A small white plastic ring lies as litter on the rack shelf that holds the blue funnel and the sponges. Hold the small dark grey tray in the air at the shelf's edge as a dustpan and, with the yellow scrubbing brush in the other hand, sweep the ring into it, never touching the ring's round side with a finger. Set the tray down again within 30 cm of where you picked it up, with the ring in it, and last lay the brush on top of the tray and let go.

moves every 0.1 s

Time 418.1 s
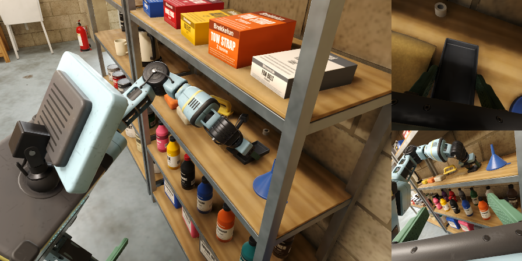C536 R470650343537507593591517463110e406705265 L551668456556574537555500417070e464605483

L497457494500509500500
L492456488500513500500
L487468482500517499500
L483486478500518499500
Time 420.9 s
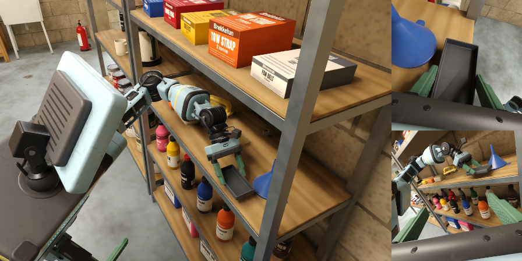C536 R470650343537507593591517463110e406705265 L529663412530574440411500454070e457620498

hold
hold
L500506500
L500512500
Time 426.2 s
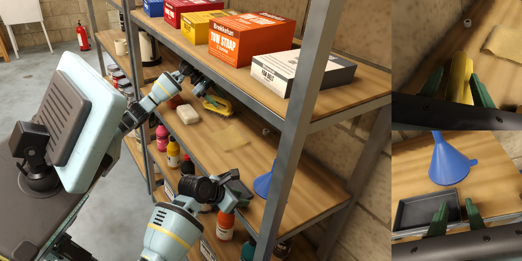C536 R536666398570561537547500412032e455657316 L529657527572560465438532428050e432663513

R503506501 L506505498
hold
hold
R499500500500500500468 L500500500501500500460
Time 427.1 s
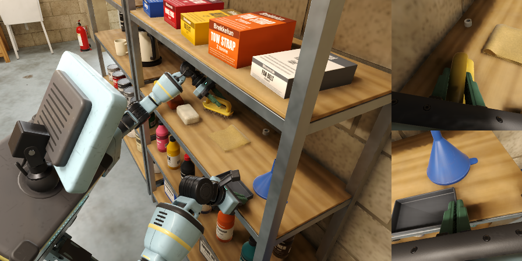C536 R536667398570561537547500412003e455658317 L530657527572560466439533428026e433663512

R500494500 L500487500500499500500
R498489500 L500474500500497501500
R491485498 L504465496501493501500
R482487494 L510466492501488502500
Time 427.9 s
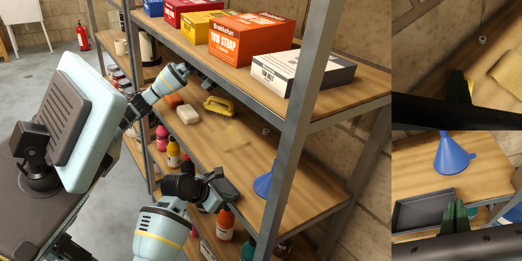C536 R525662394570562536547498412002e455658309 L537643522575565487458532415000e436652513

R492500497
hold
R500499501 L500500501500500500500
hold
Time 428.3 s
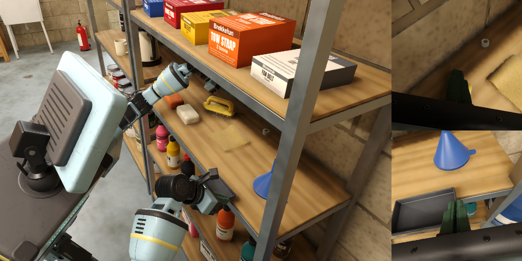C536 R521663393570562535547497412002e455659308 L540643520575565493464533413000e436651513

hold
hold
L491500504500502499540
L481499508499505499540
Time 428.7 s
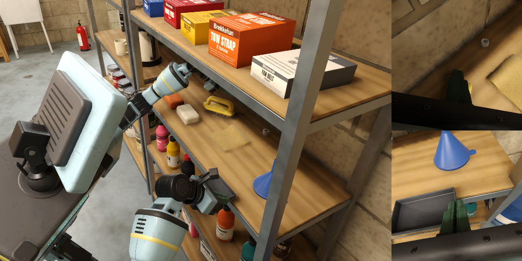C536 R521663393570562535547498412002e455659308 L539643520576565493463533413000e436652513

R499499500 L471499513499507498540
L465500516499509497537
L463503517498509497500
L465504516498509498500
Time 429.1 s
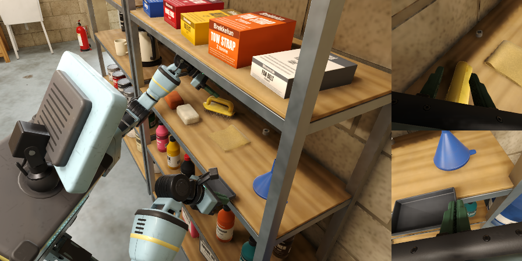C536 R521663393570562535547498412002e455659308 L525643527577562482454533417050e433662513

L472505512499507499500
L480504508500505499500
L489502505
L496500502500501500500
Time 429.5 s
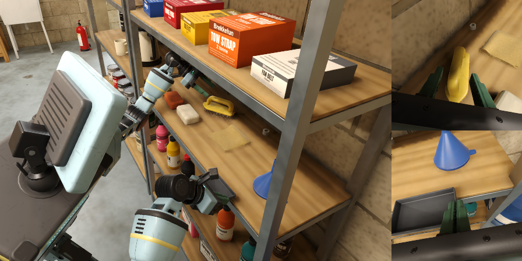C536 R521663393570562535547498412002e455659308 L516644531576560475449533421050e431666512

hold
hold
L508507497
L516514495500501501500
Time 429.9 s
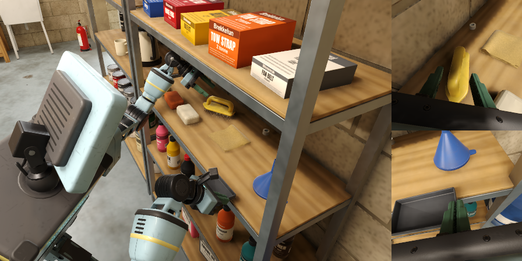C536 R521663393570562535547497412002e455659308 L516644531576560475448533421050e431666512

L521519494500502501500
L524520493500502500500
L522519493
L518515494
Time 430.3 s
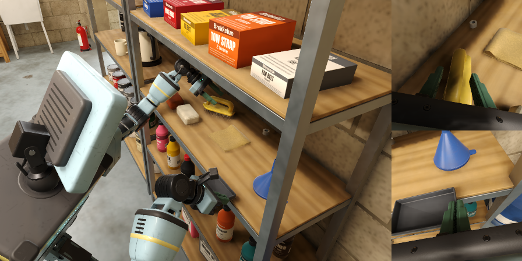C536 R521663393570562535547497412002e455659308 L526654527575561473446532422050e432667512

L514511495
L511508496500501500500
L506504498
L501501499
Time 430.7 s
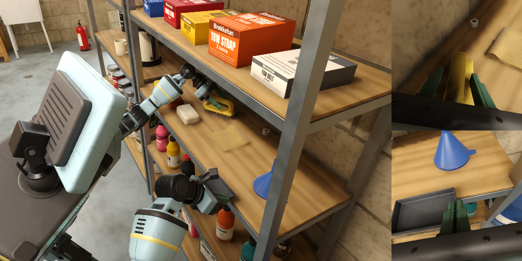C536 R521663393570562535547497412002e455659308 L531658526574561472445532423050e433666512

hold
L500500500500500500460
L500500500500500500460
L500500500500500499460
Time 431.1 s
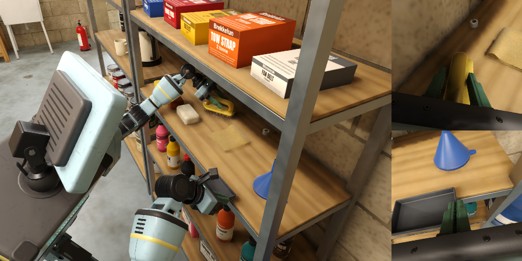C536 R521663393570562535547498412002e455659308 L531658525574561472445532423032e433666512

L500500500500500499468
hold
hold
hold
hold
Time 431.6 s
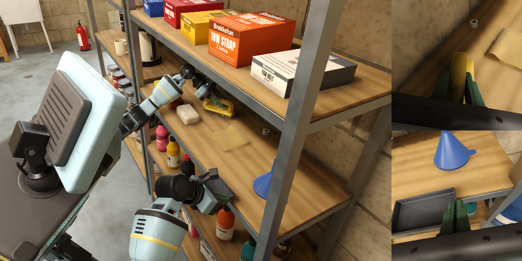C536 R521663393570562535547498412002e455659308 L531658525575561472445532423026e433666512

R495500499 L500487501500498500500
R490502497 L500473500500496500500
R486504496500500499500 L505463496501492501500
R486505496 L512465492502487502500
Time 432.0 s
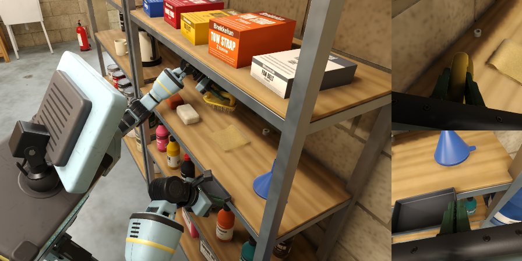C536 R517664392571562535547496412002e455660306 L533646525576562480452532418026e434661513

R488509498 L518478488502484503500
R492512499 L522493485502483503500
R496513500 L524500484502482503500
R499513500 L523500484502482503500
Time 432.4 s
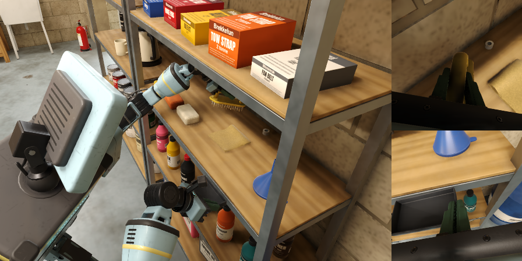C536 R514669392571562535547496412002e454664304 L541643519576566499471533410026e437651513

R500512500 L522499484502482503500
R501509501501500499500 L522499483502482503500
L522500483502482503500
R500501500 L522500483501483503500
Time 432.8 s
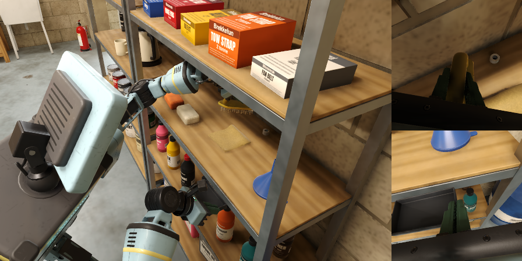C536 R514673392571561535547496412002e453667304 L552643511568569524497536407026e443636510

L522500483501483504500
L521500483502482504500
L521500483502482503500
R499499500 L520501483502483503500
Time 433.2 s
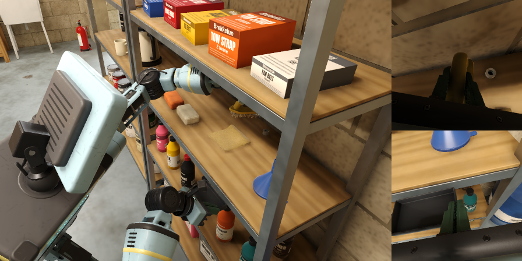C536 R514673392571561535547496412002e453667303 L561644504555572543520539410026e455618499

L514507487501488502500
L508513492501493501500
L503511498500497501500
hold
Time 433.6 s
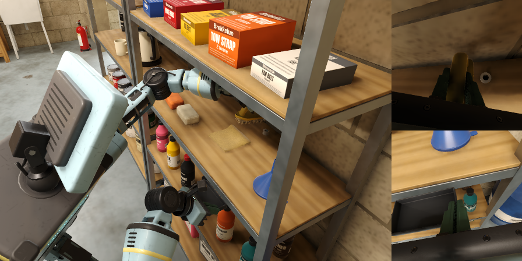C536 R514673392571561535547496412002e453667303 L565648502549572549528540413026e462614491

hold
hold
L499499500
hold
hold
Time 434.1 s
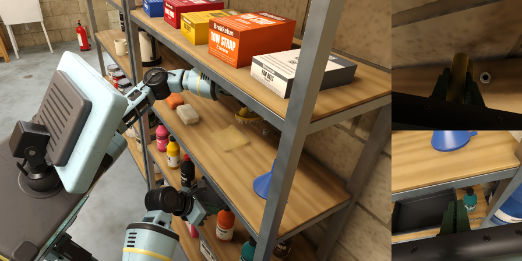C536 R514673392571561535547496412002e453667303 L565648501549572549527540413026e462614491

L499499500
hold
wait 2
R506498503 L501509500500499500500e502508502
R510498505 L502518499e504510502
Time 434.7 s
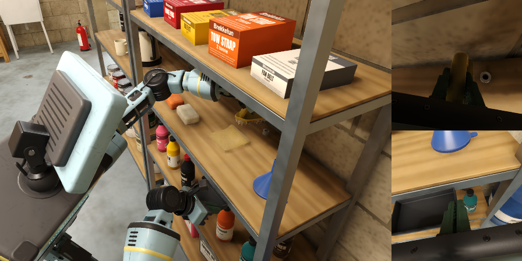C536 R516673393571561535547496412002e453666304 L565650501549572549528540413026e463615491

R508499504 L505517494e505504497
L508509487
L509503482500502500500
L511500481500505500500
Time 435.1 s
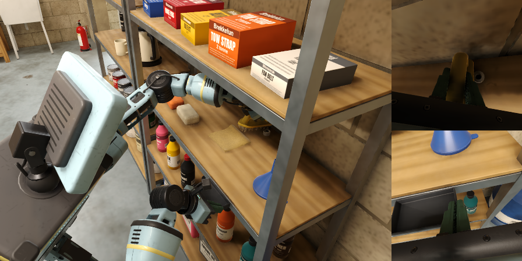C536 R517673393571561535547496412002e453666306 L568654496550572548526540412026e466616489

L511500483500510500500
L511499485500515500500
L509499486500517500500
L509499485500518499500
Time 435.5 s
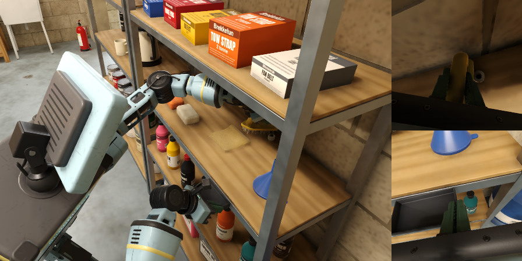C536 R517673393571561535547496412002e453666305 L573654489559572536507540409026e466616488

L508499485500518499500
L507499485500518500500
L506499485500518500500
L505499484500518500500
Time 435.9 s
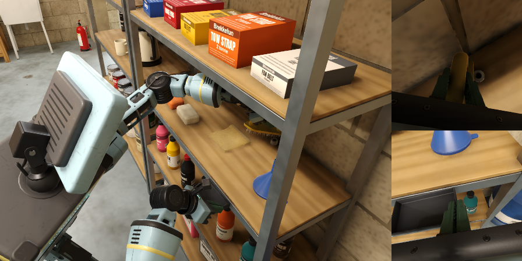C536 R517673393571561535547496412002e453666305 L576654482567572519482540410026e465618491

L503499484500518500500
L502499483500518500500
L502500483500519500500
L501500483500518500500
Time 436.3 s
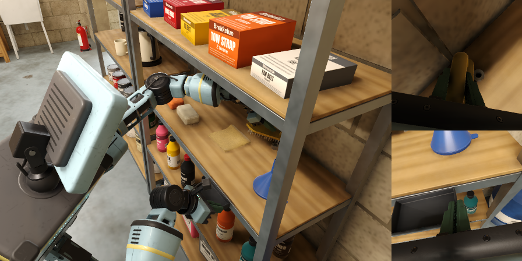C536 R517673393571561535547496412002e453666305 L577654475569572500458540419026e464620492

L499500484500518500500
L498499483500518500500
L497499483500518500500
L496500483500518500500
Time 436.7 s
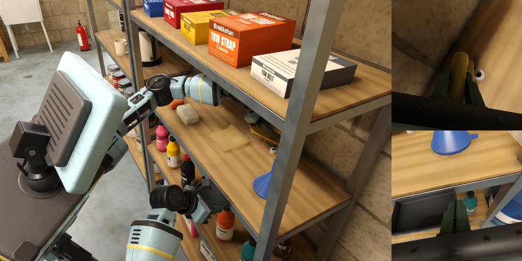C536 R517673393571561535547496412002e453666305 L576654468567572482438540433026e464622493

L494500484500518500500
L493500484500518500500
L493499486500517500500
L490500486500515500500
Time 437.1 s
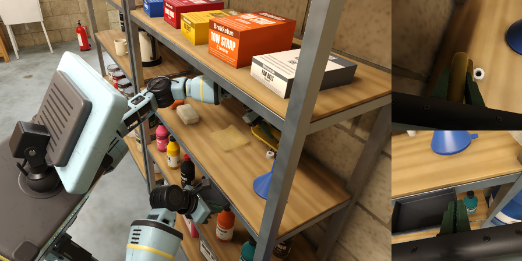C536 R517673393571561535547496412002e453666305 L573654461560572465423540451026e465624493

L482499482500511500500e494507508
L473500478501506500500
L467499475
L465499474
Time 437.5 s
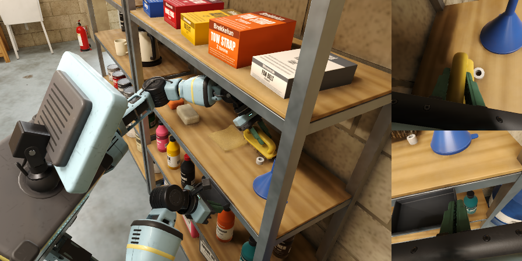C536 R517673393571561535547496412002e453666305 L563654453557572461419541457026e460627498

L465500474
L466500474
L466500474
L465500474
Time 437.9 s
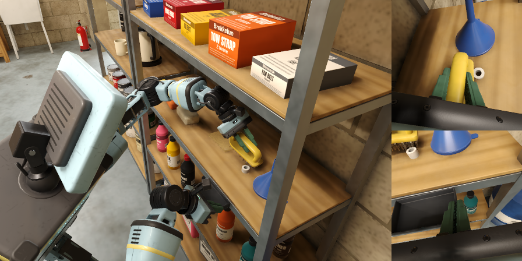C536 R517673393571561535547496412002e453666305 L546654440557572461419541457026e453629504

L465500474
L465500474
L466500475
L468500476
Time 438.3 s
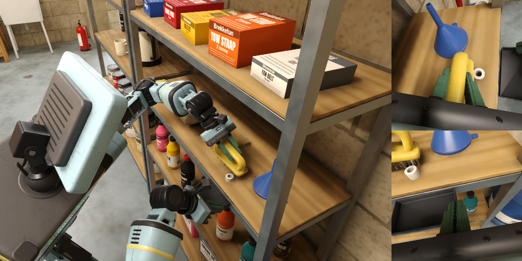C536 R517673393571561535547496412002e453666305 L531654429557572461419541457026e449631506

L470500477
L472500479
L475500481e501501500
L479501484
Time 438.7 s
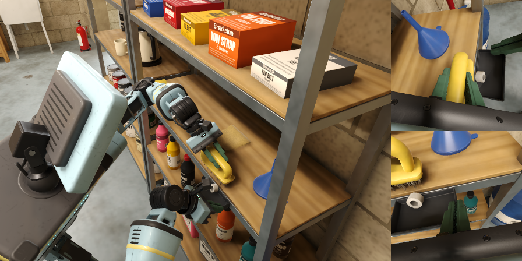C536 R517673393571561535547496412002e453666305 L519654421557572461419540457026e449631507

L488501491
hold
L500499500
hold
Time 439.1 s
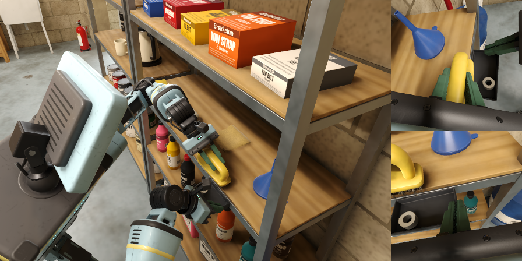C536 R517673393571561535547496412002e453666305 L518654419557572460419540457026e449630506

hold
hold
L500487505
R500497500 L500474510500501500500
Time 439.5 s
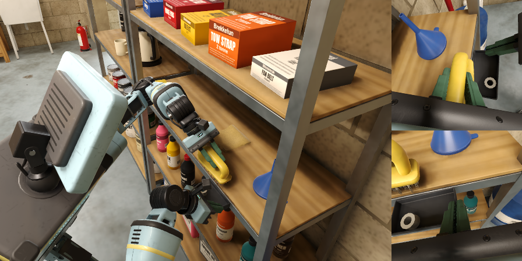C536 R517673393571561535547496412002e453666305 L518650421557572460419540457026e449630506

R499487499 L499472512499507500500
R498477498 L500477511497512501500
R501472500 L500485508496516501500
R507474503500499500500 L499493504496518501500
